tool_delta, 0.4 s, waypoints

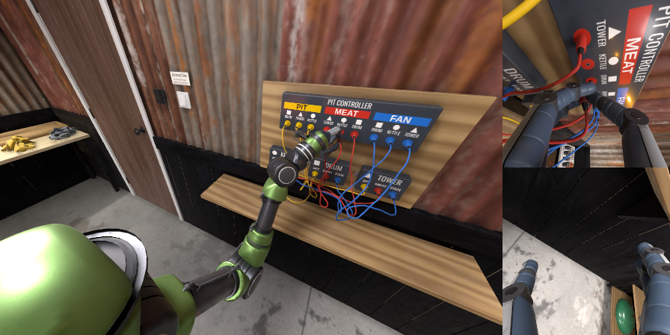R 378 778 110, 61 47 64, 67 -74 -9, 126, tips 0 -75 146, 12 74 147, -12 74 147. L 286 238 514, 81 10 58, 22 -97 -14, 0, tips 0 7 144, 12 3 142, -12 -12 147. Base. Head 27 34. Camera 1515, 0 57 82, 100 0 0

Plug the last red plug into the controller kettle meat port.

R500500500500500500500t500500500i500500500m500500500 L514504519486490496500t500475484i500512493m500526487 B500500500
